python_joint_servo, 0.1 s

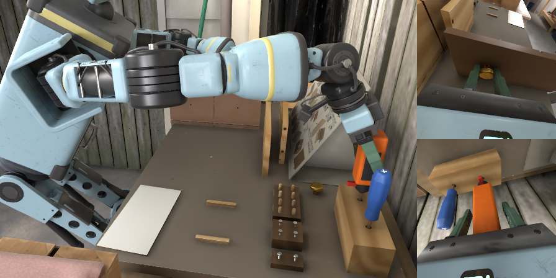R joints 145 53 -115 63 91 -64 29, 693 -523 200, 47 -17 -86, 31 95 -1, 68. L joints 109 32 -86 79 138 -62 102, 544 24 98, -25 -83 -50, -96 29 0, 30. Torso joints 342. Base. Camera 298 -1073 551, 11 88 -46, 99 -13 0
right.servo_j([2.524, 0.918, -2.009, 1.100, 1.581, -1.115, 0.500])
right.gripper.move(0.068)
left.servo_j([1.903, 0.551, -1.496, 1.377, 2.406, -1.079, 1.785])
left.gripper.move(0.030)
torso.move(0.342)
base.move(0.000, 0.000, 0.000)

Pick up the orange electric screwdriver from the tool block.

right.servo_j([2.517, 0.915, -2.007, 1.094, 1.580, -1.110, 0.498])
left.servo_j([1.903, 0.550, -1.495, 1.378, 2.405, -1.078, 1.787])
left.gripper.move(0.000)
